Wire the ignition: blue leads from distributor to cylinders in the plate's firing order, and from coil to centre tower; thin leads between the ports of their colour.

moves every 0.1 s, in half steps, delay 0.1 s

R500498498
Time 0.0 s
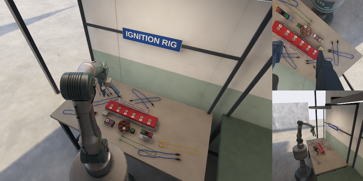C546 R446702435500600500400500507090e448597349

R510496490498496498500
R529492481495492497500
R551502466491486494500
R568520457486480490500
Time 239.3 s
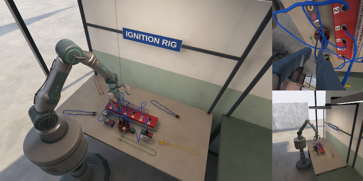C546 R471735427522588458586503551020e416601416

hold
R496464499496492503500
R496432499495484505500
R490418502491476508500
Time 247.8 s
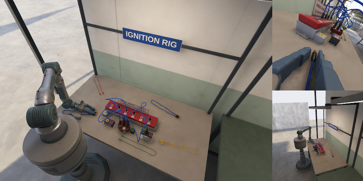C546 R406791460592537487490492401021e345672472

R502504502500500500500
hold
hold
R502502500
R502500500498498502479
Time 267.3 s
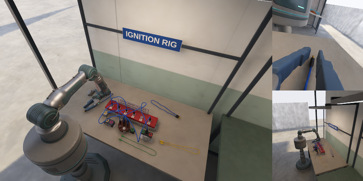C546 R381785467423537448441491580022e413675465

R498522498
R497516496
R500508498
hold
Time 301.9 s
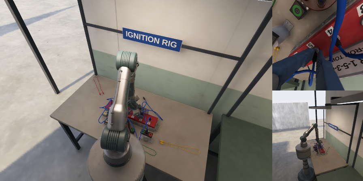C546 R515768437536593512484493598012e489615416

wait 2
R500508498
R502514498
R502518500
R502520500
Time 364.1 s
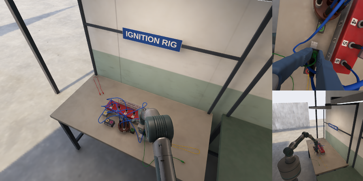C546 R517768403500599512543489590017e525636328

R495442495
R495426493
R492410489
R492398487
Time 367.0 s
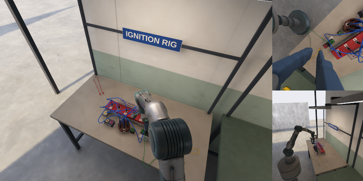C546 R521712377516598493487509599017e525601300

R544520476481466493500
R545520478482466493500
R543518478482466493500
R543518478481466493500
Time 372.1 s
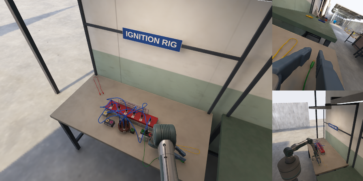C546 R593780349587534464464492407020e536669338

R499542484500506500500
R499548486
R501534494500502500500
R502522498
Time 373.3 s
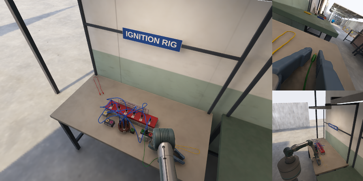C546 R593791347586534461461492408011e537680339

R499500496500498500500
hold
hold
hold
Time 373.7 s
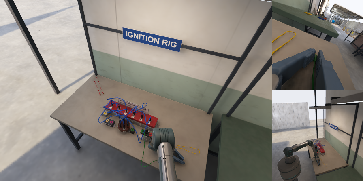C546 R593790347586533462462492408008e537680339

R497474496
R495446497502502502500
R482428499511510504500
R467428496520520509500
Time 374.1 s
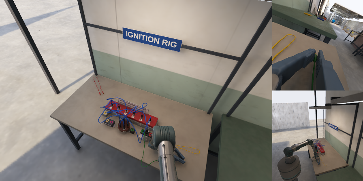C546 R592784347585535461461493408008e536675339

R451438497526524510500
R442448496528526511500
R434454496528526511500
R432454496528526511500
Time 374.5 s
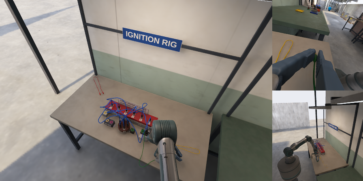C546 R582772347576548456447507416008e534657336

R430454496526526512500
R431452498526526512500
R433454498528526511500
R435458500528526511500
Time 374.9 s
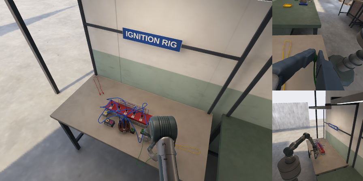C546 R568763346564563455432517429008e530641331

R431466502528526511500
R426476509529526513500
R424492516529524513500
R423504522528524511500
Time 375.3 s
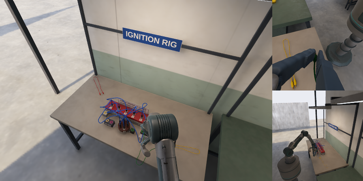C546 R553757348550576459419525447008e527629324

R421510522528526511500
R419512525529526513500
R423510524529524513500
R425512524528524511500
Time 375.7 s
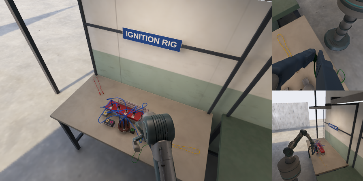C546 R537760353537587468409527467008e522625321

R425512526528524511500
R423512526529524513500
R423510526529524513500
R424510528531524513500
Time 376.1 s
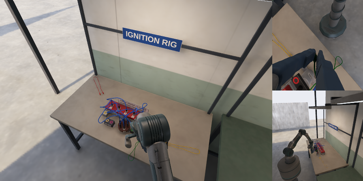C546 R521762359526595481404524489008e517623319

R429510533531524513500
R436514542529524513500
R449516554528524511500
R459520564528524511500
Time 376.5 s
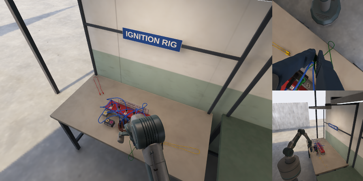C546 R506765367516599497402516510008e512623317

R466518569530524511500
R469518566531524513500
R468518569531524513500
R468520573528522511500
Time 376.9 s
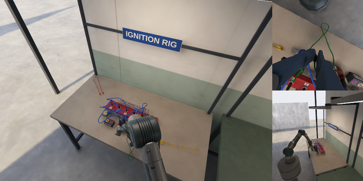C546 R498770381509598515405504530008e509627320

R474518580526520510500
R481514585521516506500
R494510582513510504500
R506506576
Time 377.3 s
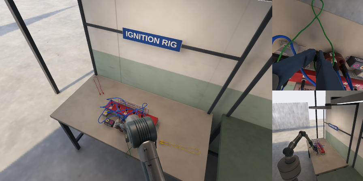C546 R493774398507595529410493542008e507635323

R512504565
R511504549
R509502527
hold
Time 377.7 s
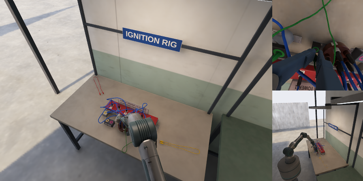C546 R494776410507595530410493543008e508644328

R502496498
hold
hold
hold
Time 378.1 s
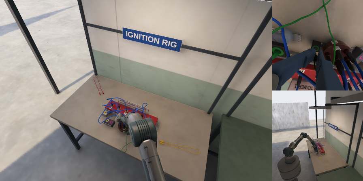C546 R494775411507595530410493543008e509645328

hold
hold
hold
hold
R503514493504500499500
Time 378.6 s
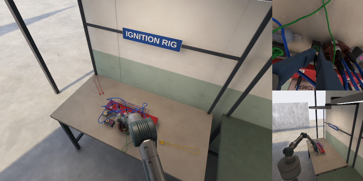C546 R494775411507595530410493543008e509645328

R503530493508500499500
R503532493
R502516498
R502508498
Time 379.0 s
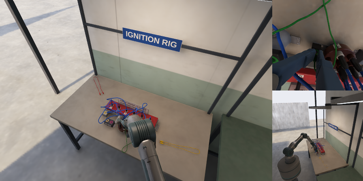C546 R495781410507594534410492542008e508647329

R502506498
hold
R502500498
R501502496
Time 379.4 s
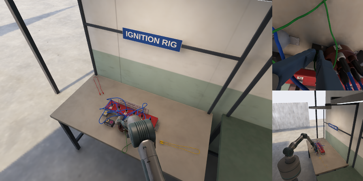C546 R495782410507594534410492542008e508649330

R503502495
R504502497
hold
R504502497
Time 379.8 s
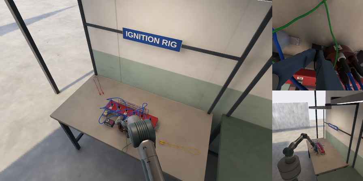C546 R495782410507594534410492542008e508649330

R502502498
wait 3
R502504498
R500506498
R500508498
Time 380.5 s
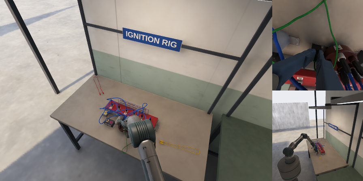C546 R495782410507594534410492543008e507649330

R501506496
hold
R503504495
R506504497
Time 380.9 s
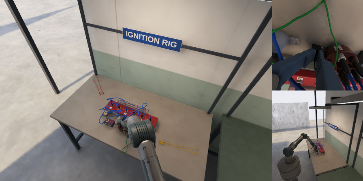C546 R495783410508594534410492542008e507649330

hold
R504504499
hold
hold
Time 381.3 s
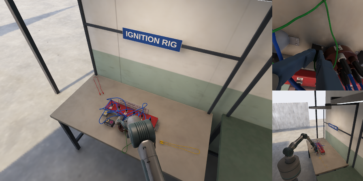C546 R495783411507594534410492542008e508649330

R501504496
hold
hold
hold
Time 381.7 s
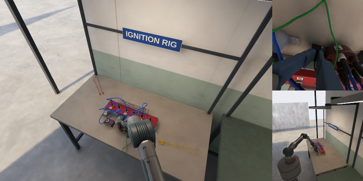C546 R495783411508594534410492542008e507650330

R503504493485500505500
R502506489472500511500
R500506490464498517500
R500508488467498518500
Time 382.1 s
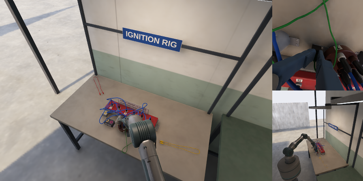C546 R495783410505597525410493543008e509651331

R498516490476498514500
R501526492
R501530492
R501528494
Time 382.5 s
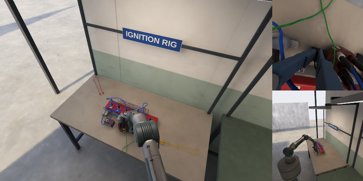C546 R494783410496599511410492542008e513656333

R501528494494500501500
hold
hold
hold
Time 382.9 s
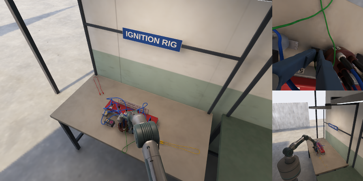C546 R494784410496599511410491542007e513657334

hold
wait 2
R501518494
R503510493
R503502495
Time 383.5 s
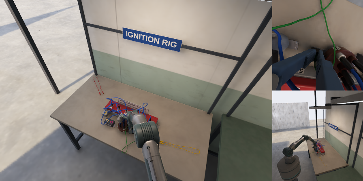C546 R494784410496599511410492542007e513657334

R503494495
R503492495
hold
hold
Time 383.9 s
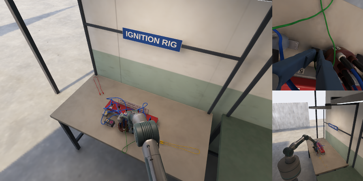C546 R494784409496599509410492542007e513656333

hold
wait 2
R502496498
R504498497500502500510
hold
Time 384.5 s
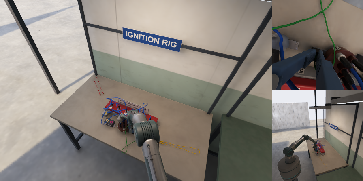C546 R494783409495599509410492542007e513656333

hold
hold
R503496495
R501490496
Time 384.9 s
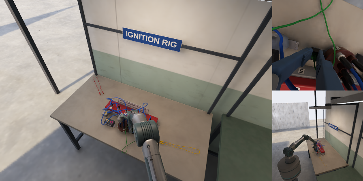C546 R494783409495599510410492542017e513656333

R499480496
R499466494
R498454490
R496442480
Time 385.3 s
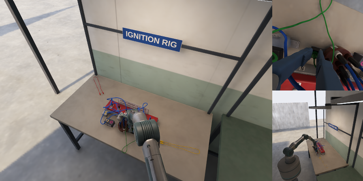C546 R494779409495599510410492543017e513653332

R494428469
R493418450
R494414434
R496418419496502501500
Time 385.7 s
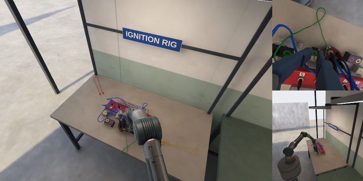C546 R492764401495599510410491543017e513639327

R495426414495504505500
R493436416492512514500
R496442419488520524500
R505446426485524529500
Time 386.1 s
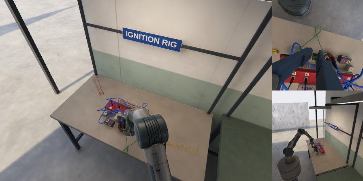C546 R491750385490599507413487548017e514620316

R520452431485524529500
R548468449485524529500
R571486467483526529500
R584498483485526531500
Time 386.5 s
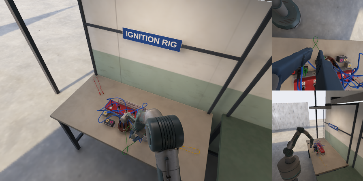C546 R497742372470595502427476564017e523609309

R587502484485524531500
R585502485487524529500
R585500485487524527500
R585500485487524527500
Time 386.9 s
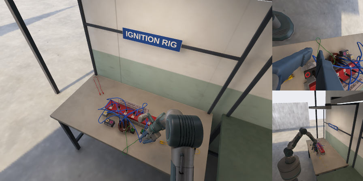C546 R514743370451587500446470578017e540611312

R587500484485524529500
R587500486487524529500
R585502489487524529500
R580512494487524527500
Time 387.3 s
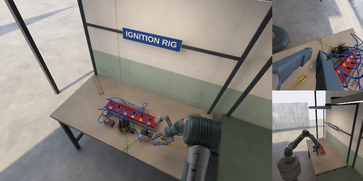C546 R533743367434575502467469589017e557616313

R572526503487524527500
R556544516487524529500
R541558527487524529500
R534568532487526527500
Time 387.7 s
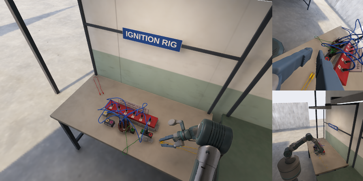C546 R547750369421560508489473596017e573629317

R533568535488526526500
R533568535488526526500
R533568535488524526500
R533568535488524526500
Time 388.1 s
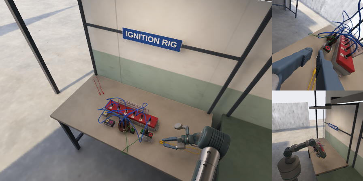C546 R554764377412545517511483598017e584652322

R530564533490522522500
R530558529494514513500
R523548524
R513528514
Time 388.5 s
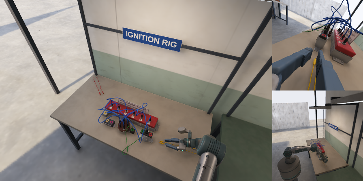C546 R561778384409534525524491597017e591675323

hold
hold
hold
hold
